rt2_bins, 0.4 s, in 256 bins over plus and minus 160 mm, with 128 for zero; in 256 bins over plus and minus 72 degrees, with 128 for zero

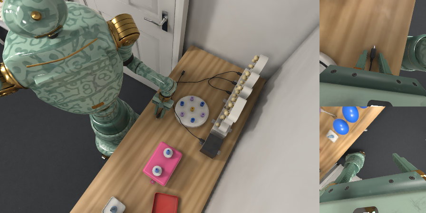R 469 -544 469, 0 0 -100, 0 -100 0, 110. L 252 275 15, 28 -43 -86, -84 -54 0, 32. Base. Camera 646 96 1102, -37 17 -91, 47 88 -2

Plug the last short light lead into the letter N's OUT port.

0 128 128 128 128 128 128 0 128 128 129 127 128 128 255 128 128 128
